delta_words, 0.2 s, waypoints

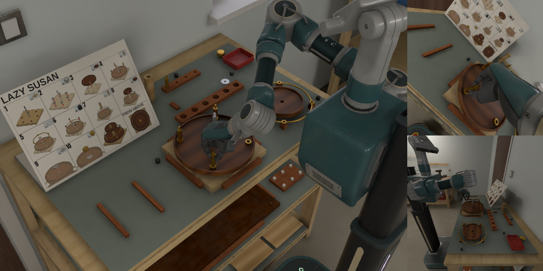R 26 953 882, -4 100 2, -84 -4 54, 1, tips 15 36 125, 16 59 125, 7 45 63, -10 42 56, -22 42 51. Base. Camera 1066, 0 70 71, 100 0 0

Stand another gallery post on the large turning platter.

R right 1 down 6 close 1t502513496i502488496m500500500r500499501l500500500
